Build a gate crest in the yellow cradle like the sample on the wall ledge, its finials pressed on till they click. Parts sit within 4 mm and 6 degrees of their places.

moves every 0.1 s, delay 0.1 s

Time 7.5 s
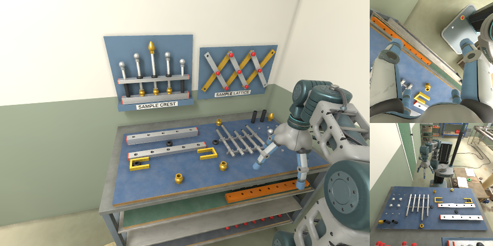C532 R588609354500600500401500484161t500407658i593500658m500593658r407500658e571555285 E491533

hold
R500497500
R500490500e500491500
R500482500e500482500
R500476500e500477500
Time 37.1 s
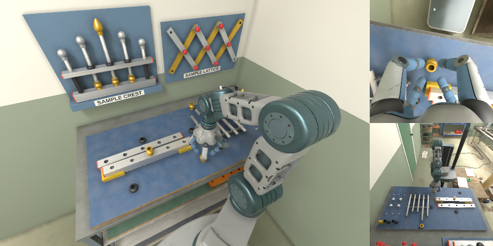C543 R525648363500600500402500518049t500466658i534500657m500534657r466500658e553550305 E475543

R500512500
R499519501
R500522501
R500520500
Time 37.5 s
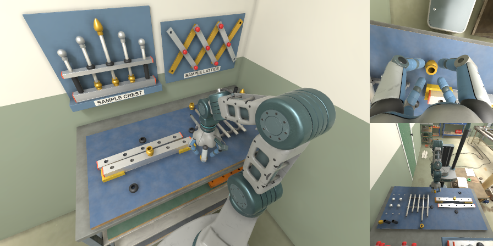C543 R524653363500600500402500518049t500466658i534500657m500534657r466500658e551551308 E475543

R500514500
R500507500
hold
R500500500
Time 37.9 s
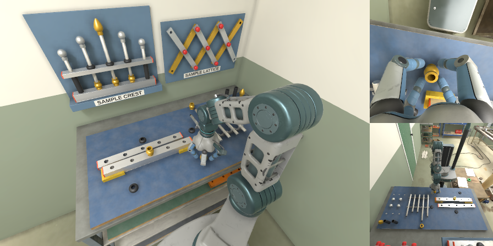C543 R525659364500600500402500518049t500466658i534500657m500534657r466500658e549551311 E475543

hold
Rt500506500i495500500m500496500r505500500
hold
Rt500506500i495500500m500496500r505500500
Rt500506500i495500500m500496500r505500500
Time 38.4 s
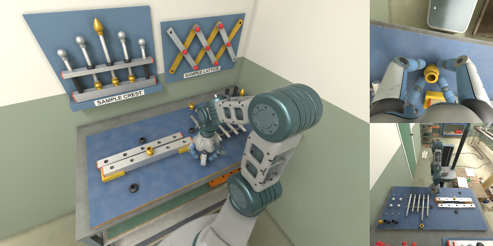C543 R525659364500600500402500518041t500471658i530500657m500531657r470500658e549551311 E475543

Rt500506500i495500500m500496500r505500500
Rt500506500i495500500m500496500r505500500
Rt500506499i495500500m500496500r505500500
Rt500501499i499500500m500496500r505500500
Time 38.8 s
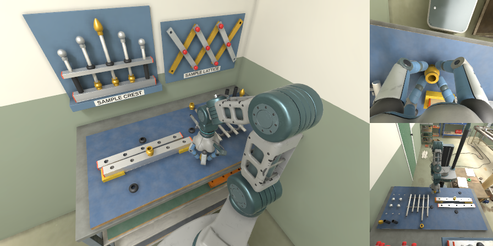C543 R525659364500600500402500518032t500477658i526500658m500527657r474500658e549551311 E475543

Rt500504498i496500498m500497498r504500498
Rt500508496i489500495m500490495r510500495
Rt500512495i483500492m500484493r516500492
Rt500509496i486500494m500487495r513500494
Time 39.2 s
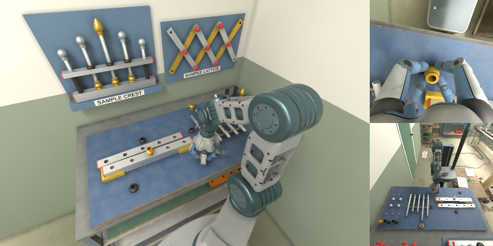C543 R525659364500600500402500518029t500478657i524500657m500526657r476500658e549551311 E475543

R500499500
R500493500
R498486501
R493479503e504499496
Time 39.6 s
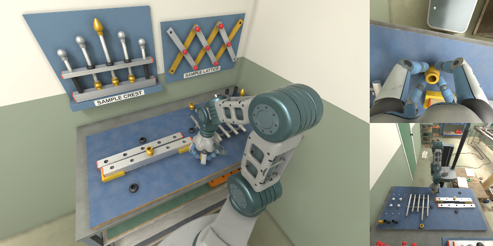C543 R525658364500600500402500518028t500479657i524500657m500526657r477500657e550551311 E475543

R485475507e501499500
R474474512t500510496i485500494m500486494r514500494e493500507
R463476516499498500500t500511495i484500492m500484493r516500492
R454482517499494500500t500512494i482500491m500482492r518500491
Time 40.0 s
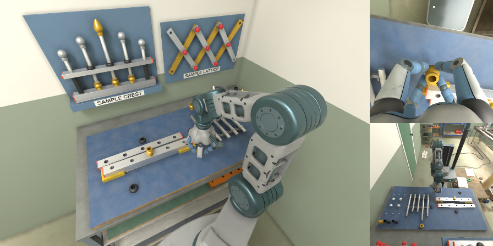C543 R518649367500600501402500518028t500479657i524500657m500526657r477500657e549551310 E475543

R451488515500491500500
R450493511500490500500t500512495
R451497507500490500500
R458499505501493500500
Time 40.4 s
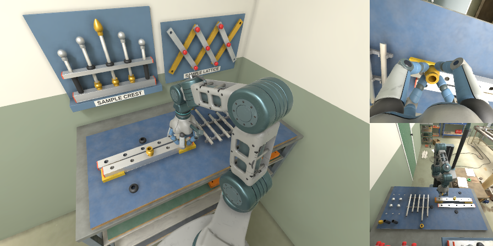C543 R498643373500600500400500507027t500479657i523500657m500526657r477500657e539552319 E475543

R467500503
R479502501500499501500
R488504500
R496504500
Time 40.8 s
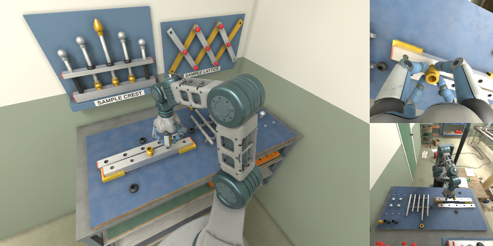C543 R483644374500600500400500500027t500479657i523500657m500526657r477500657e529553325 E475543

hold
R500500500
hold
R500500500
R500503500
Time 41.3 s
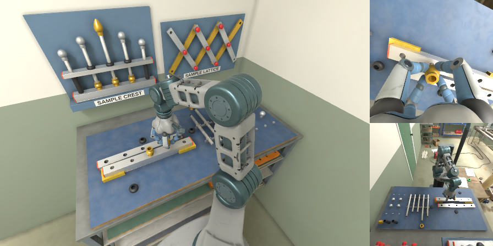C543 R483644374500600500400500500027t500479657i523500657m500525657r477500657e529553325 E475543

R501507500
R501509500
R501508500
R500507500
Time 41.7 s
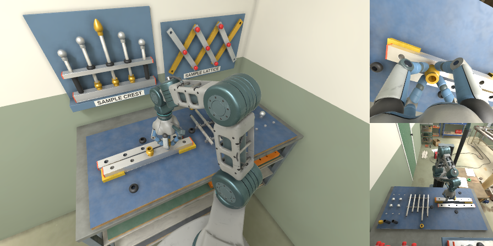C543 R483647374500600500400500500027t500479657i523500657m500525657r477500657e528553326 E475543

R500506500
R500504500
R500503500
hold
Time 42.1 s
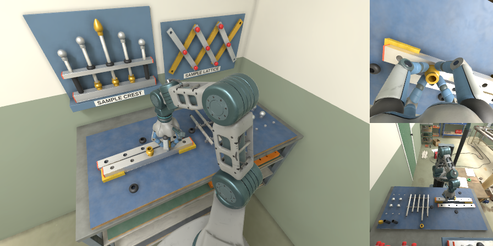C543 R483650374500600500400500500027t500479657i523500657m500525657r477500657e528554327 E475543

hold
R500501500t500509496i486500494m501486494r513500494
Rt500503499i495500498m500495498r504500498
Rt500499500i501500500m500501500r499500500
R500499500t500497500i503500500m500503500r497500500
R501494500t500495500i505500500m500505500r495500500
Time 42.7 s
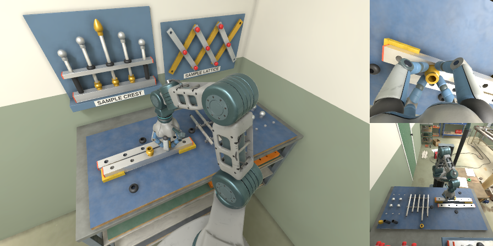C543 R483650374500600500400500500029t500478658i524500657m500526657r476500657e528554327 E475543

R500486500t500489500i509500500m500510500r491500500
R500478500500502499500i507500500m500507500r493500500
R501473500500506499500t500494500i504500500m500502500r496500500
R503468503501516497500
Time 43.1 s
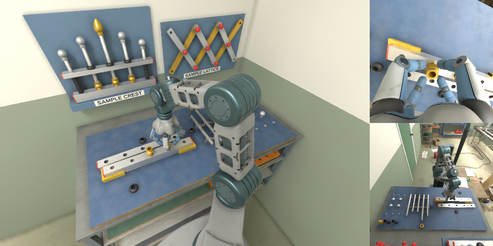C543 R483645374500600500400500501047t500469658i532500657m500534657r469500657e529553325 E475543

R507465506501526495500
R513467510501534494500
R519472515502539493500
R524479517504541493500
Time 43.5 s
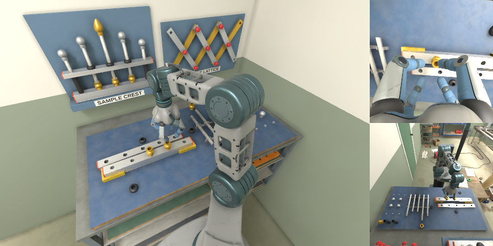C543 R488629377507600500409506541047t500467658i533500657m500533657r468500657e528552323 E475543

R525487518504541494500
R527494517505542494500
R528499517506542494500
R528502516506542495500
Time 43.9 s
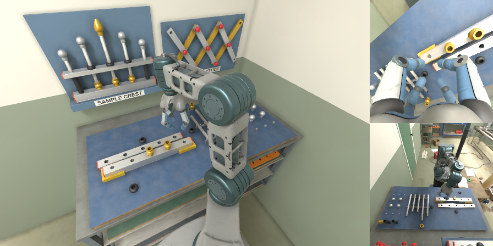C543 R498624385515599499449508586047t500467658i533500657m500533657r468500657e523553327 E475543

R528505516507542495500
R529508516507542496500e501506514
R527509515507541497500e507507513
R528509514507541498500e511506511
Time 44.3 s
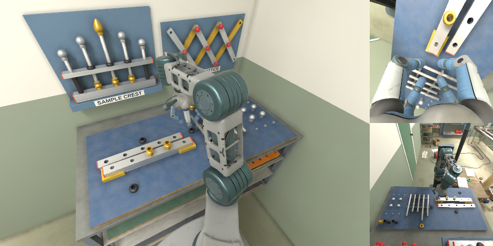C543 R509625391519598498501502600047t500467658i533500657m500533657r468500657e523554331 E475543

R528510514508541498500e514505510
R528511514508541499500
R529512514507541500500
R530513514507542501500
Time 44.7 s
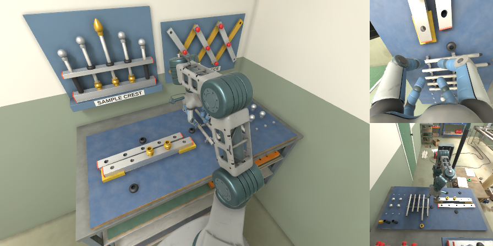C543 R522630397520598496564490577047t500467658i533500657m500533657r468500657e530557336 E475543

R530515515507542501500
R532516515506541502500
R534517516505541503500
R537519517504540504500
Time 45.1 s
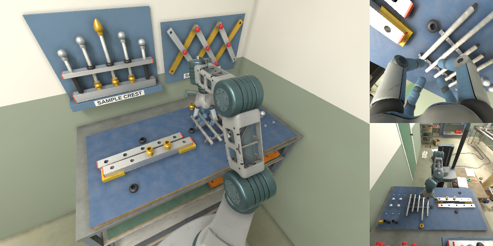C543 R533636403516598494594487532047t500467658i533500657m500533657r468500657e537560340 E475543

R537520518503537504500
R533519517502530503500
R526517515501522503500e521515514
R515514512501514502500e515514510
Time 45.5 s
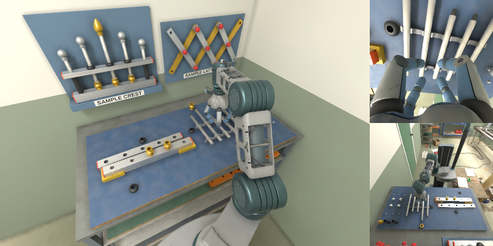C543 R548644410508599491597490480047t500467658i533500657m500533657r468500657e548566345 E475543

R508511508500508501500e507509507
R501506504500503501500e503504504
hold
hold
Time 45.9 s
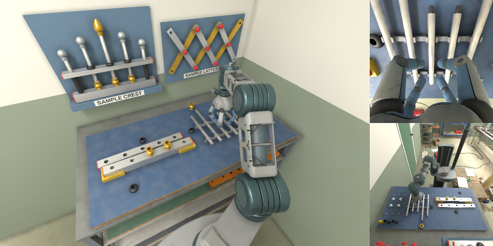C543 R552649413505599490594492466047t500467658i533500657m500533657r468500657e552570349 E475543

R501500499
R500501500t500503500i497500500m500497500r503500500
R499505502t500504499i495500499m500496499r505500499
R498510505t500503500i497500500m500497500r503500500
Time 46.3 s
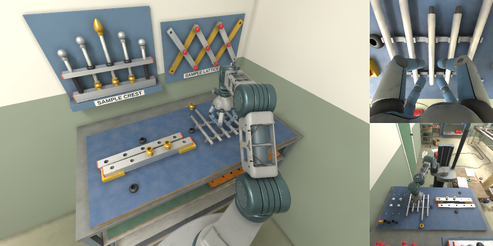C543 R552650413504599490594493466045t500468658i532500657m500532657r469500657e552570350 E475543

R496517508t500504498i494500498m500495498r506500498
R496520509501500500500t500500501i500500501m500499501r499500501
R496518508m500500501
R497513506t500499501i502500501
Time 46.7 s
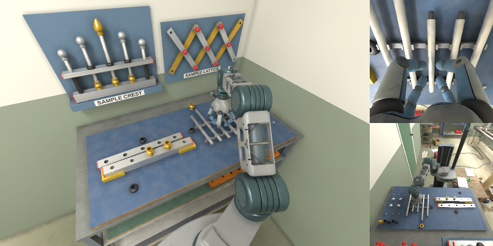C543 R551656416504599490594493466037t500472657i527500656m500528656r473500656e551573352 E475543

R498507503
hold
hold
Rt500505500i495500500m500495500r506500500
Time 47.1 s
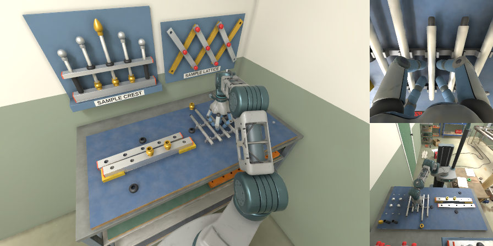C543 R550659418504599491594493466040t500471658i529500658m500529658r470500658e551575354 E475543

hold
Rt500505500i495500500m500495500
Rt500505500i495500500m500495500r506500500
Rt500505500i495500500m500495500r506500500
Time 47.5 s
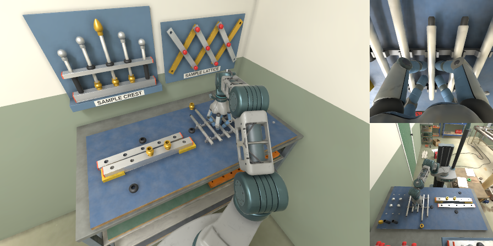C543 R550659418504600491594493466031t500475658i525500658m500525658r475500658e551575354 E475543

Rt500505500i495500500m500495500r506500500
Rt500505497i492500496m500492496r508500496
Rt500513492i479500488m500479488r521500488
Rt500521487i467500478m500467478r533500478
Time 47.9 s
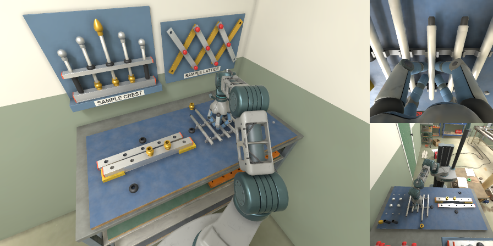C543 R550659418504599491594493466024t500479657i521500657m500522657r480500658e551575354 E475543

Rt500523487i466500477m500465477r534500477
R500498500t500521488i467500478
R500493500m500467478
R500486500
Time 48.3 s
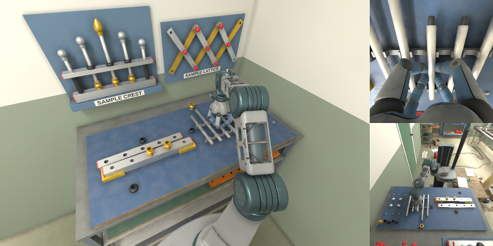C543 R550659418504599491594493466021t500481656i520500656m500521656r481500657e551575354 E475543

R499479500
R497475498501499501500
R489470495503497502500
R481467490504496503500
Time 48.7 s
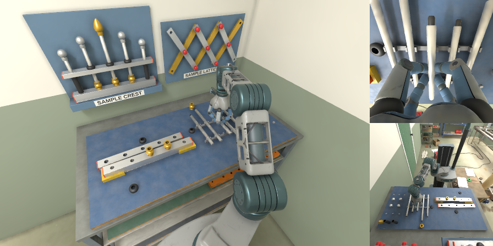C543 R549650417503600492594494467021t500481656i520500656m500521656r481500657e551572352 E475543

R470466484505495504500
R462468480507493506500e502480468
R458471477508491507500e504482465
R456474475508490509500
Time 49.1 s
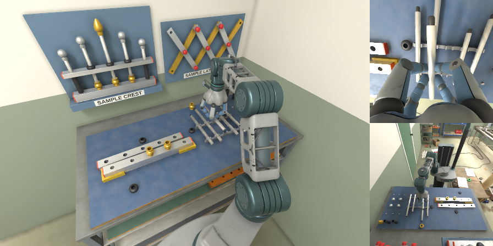C543 R533635410496600503597505477021t500481656i520500656m500521656r481500657e551562337 E475543

R454477475508489510500
R453480474509489511500
R454482474509488512500
R456483475509487512500
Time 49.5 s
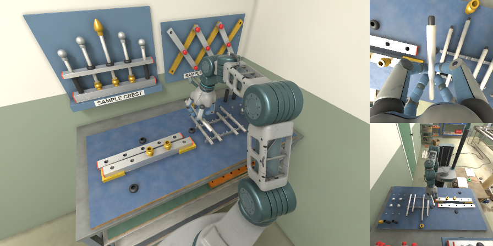C543 R516627400483598514598518492021t500481656i520500656m500521656r481500657e552557327 E475543

R458485477509487513500
R459487477509488513500
R461488477508488513500
R462489478508488514500
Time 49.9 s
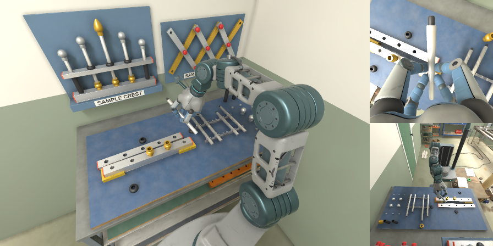C543 R498620391463590521593535514021t500481656i520500656m500521656r481500657e553553315 E475543

R462490479508488515500
R462491478508488515500
R462492479508489515500
R463493479508490515500
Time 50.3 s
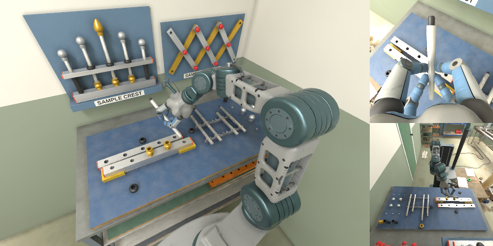C543 R481616381442578523580550533021t500481656i520500656m500521656r481500657e555552309 E475543

R463493479508491516500
R463494479508491516500
R461495478508492517500
R460496477508493517500
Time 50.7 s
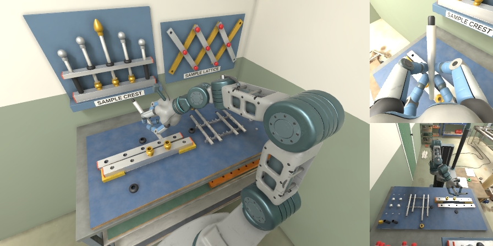C543 R465613372423560522562561549021t500481656i520500656m500521656r481500657e556551306 E475543

R459497476508494518500e492504506
R457499476507494518500e486507510
R455503475507495518500
R454507474506497517500
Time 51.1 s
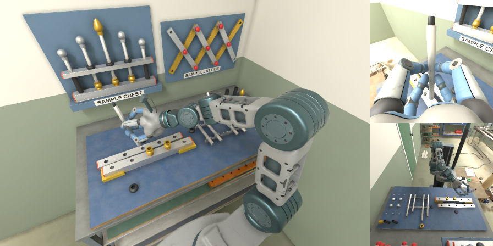C543 R444611361408533520538568562021t500481656i520500656m500521656r481500657e550553310 E475543

R458514476505498515500
R466520481504498512500
R477525487503499509500
R486528492502500505500
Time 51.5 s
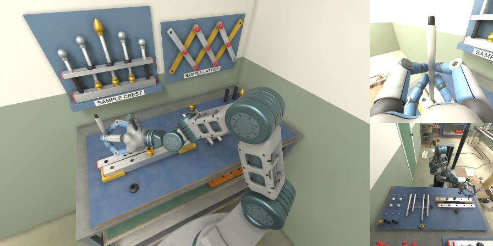C543 R430617353403517519525570567021t500481656i520500656m500521656r481500657e539556316 E475543

R494524496
R498518499500500501500
R500510500
Rt500520490m501466478r533500477
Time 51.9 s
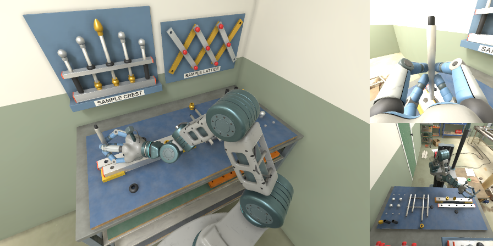C543 R428626351403513519523570567021t500481656i520500656m500521656r481500657e530562323 E475543

hold
hold
R498502496
R496505491
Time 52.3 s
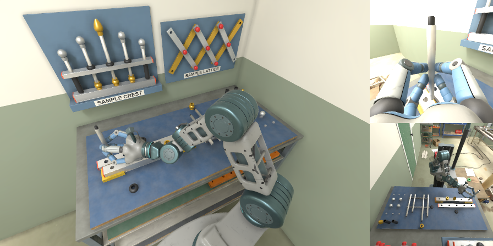C543 R428626351403513519523570567021t500481656i520500656m500521657r481500657e530563323 E475543

R495506488
R496505489
R498504494
R499505498
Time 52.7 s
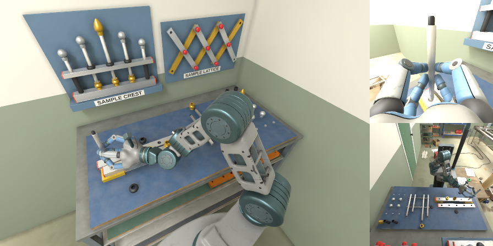C543 R426628347403513519523570567021t500481656i520500656m500521657r481500657e527563322 E475543

R500505500
R500505500
R501506500
R501507500
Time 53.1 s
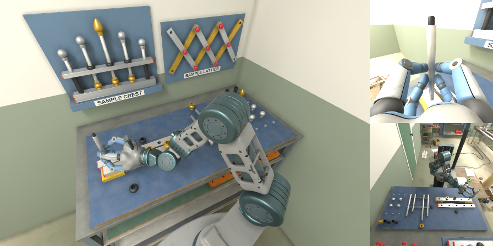C543 R426631347403513519523570567021t500481656i520500656m500521657r481500657e525565323 E475543

hold
R500502500
hold
hold
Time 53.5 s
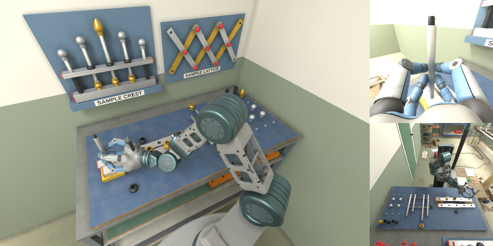C543 R426632347403513519523570567021t500481656i520500656m500521657r481500657e524566324 E475543

R500505500
R501511500500500501500
R501514500e495515506
R501513500
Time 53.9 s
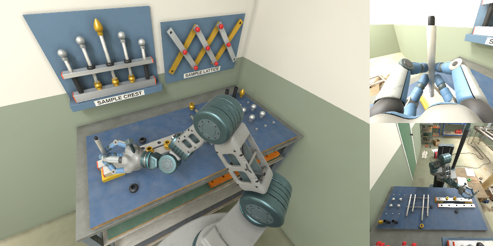C543 R426635347403512519522570567021t500481656i520500656m500521657r481500657e523568326 E475543

R500510499
R499507500
R500504500
hold
